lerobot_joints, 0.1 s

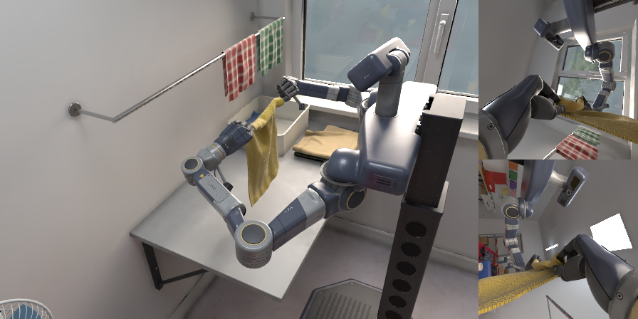R joints 58 83 -76 87 6 78 49, 415 -94 1199, 17 98 -14, -73 22 64, 0, tips 13 40 124, 17 53 125, 6 45 63, -10 43 56, -22 42 51. L joints 59 86 -80 83 10 84 47, 418 118 1200, 14 -98 -14, 74 20 -64, 0, tips 16 -38 126, 16 -53 126, 7 -45 63, -10 -43 56, -22 -42 51. Torso joints 518. Base. Camera -117 1044 1808, 44 -70 -56, -87 -49 -7
{"right_j1.pos": 58.1, "right_j2.pos": 82.8, "right_j3.pos": -76.1, "right_j4.pos": 87.4, "right_j5.pos": 5.8, "right_j6.pos": 77.9, "right_j7.pos": 48.9, "right_grip.pos": 0, "right_thumb_x.pos": 12.9, "right_thumb_y.pos": 39.7, "right_thumb_z.pos": 123.8, "right_index_x.pos": 16.9, "right_index_y.pos": 53.4, "right_index_z.pos": 124.7, "right_middle_x.pos": 6.2, "right_middle_y.pos": 44.8, "right_middle_z.pos": 63.2, "right_ring_x.pos": -10.0, "right_ring_y.pos": 43.4, "right_ring_z.pos": 55.8, "right_little_x.pos": -21.8, "right_little_y.pos": 41.9, "right_little_z.pos": 51.1, "left_j1.pos": 59.4, "left_j2.pos": 86.2, "left_j3.pos": -79.5, "left_j4.pos": 83.4, "left_j5.pos": 10.5, "left_j6.pos": 84.3, "left_j7.pos": 47.0, "left_grip.pos": 0, "left_thumb_x.pos": 15.8, "left_thumb_y.pos": -38.1, "left_thumb_z.pos": 125.6, "left_index_x.pos": 16.3, "left_index_y.pos": -53.3, "left_index_z.pos": 126.1, "left_middle_x.pos": 6.6, "left_middle_y.pos": -44.8, "left_middle_z.pos": 62.6, "left_ring_x.pos": -10.0, "left_ring_y.pos": -43.1, "left_ring_z.pos": 55.8, "left_little_x.pos": -21.8, "left_little_y.pos": -41.6, "left_little_z.pos": 50.9, "t1.pos": 517.7, "forward.pos": 0.0, "left.pos": 0.0, "turn_left.pos": 0.0}

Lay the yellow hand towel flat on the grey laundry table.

{"right_j1.pos": 60.3, "right_j2.pos": 82.3, "right_j3.pos": -79.6, "right_j4.pos": 90.0, "right_j5.pos": 11.5, "right_j6.pos": 71.7, "right_j7.pos": 60.0, "right_grip.pos": 0, "right_thumb_x.pos": 15.7, "right_thumb_y.pos": 48.8, "right_thumb_z.pos": 120.6, "right_index_x.pos": 18.4, "right_index_y.pos": 44.8, "right_index_z.pos": 121.8, "right_middle_x.pos": 6.2, "right_middle_y.pos": 44.8, "right_middle_z.pos": 63.0, "right_ring_x.pos": -10.1, "right_ring_y.pos": 43.7, "right_ring_z.pos": 55.5, "right_little_x.pos": -21.2, "right_little_y.pos": 41.0, "right_little_z.pos": 51.8, "left_j1.pos": 61.4, "left_j2.pos": 86.3, "left_j3.pos": -83.3, "left_j4.pos": 85.9, "left_j5.pos": 16.4, "left_j6.pos": 78.7, "left_j7.pos": 58.9, "left_grip.pos": 0, "left_thumb_x.pos": 16.2, "left_thumb_y.pos": -54.8, "left_thumb_z.pos": 120.1, "left_index_x.pos": 18.5, "left_index_y.pos": -39.4, "left_index_z.pos": 120.9, "left_middle_x.pos": 6.6, "left_middle_y.pos": -44.6, "left_middle_z.pos": 63.2, "left_ring_x.pos": -10.4, "left_ring_y.pos": -42.7, "left_ring_z.pos": 55.8, "left_little_x.pos": -21.4, "left_little_y.pos": -41.3, "left_little_z.pos": 51.1, "t1.pos": 519.8, "forward.pos": 0.1, "left.pos": -0.2, "turn_left.pos": 0.0}
